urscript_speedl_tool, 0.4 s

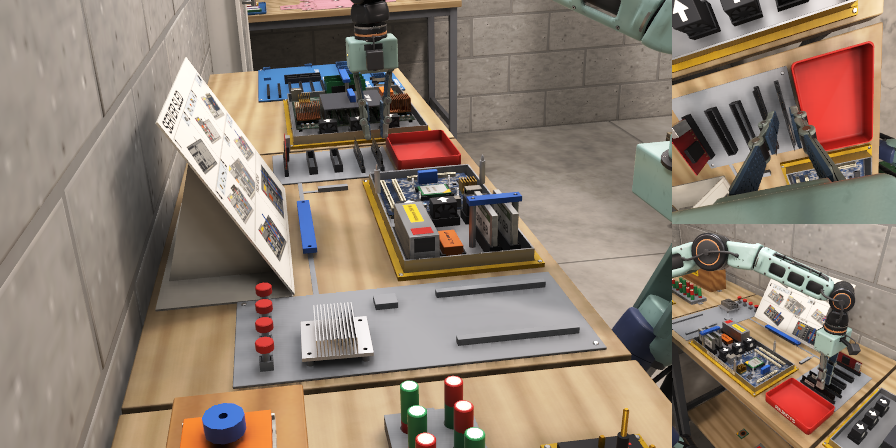R 53 447 1513, 1 100 0, 100 -1 9, 22. Base. Camera 511, -2 40 92, 100 6 0

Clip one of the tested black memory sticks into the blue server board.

speedl(in_tool([0.002, 0.000, 0.015, 0.01, -0.01, 0.00]), a=5)
rq_move(215)
set_base([0.000, 0.000, 0.000])
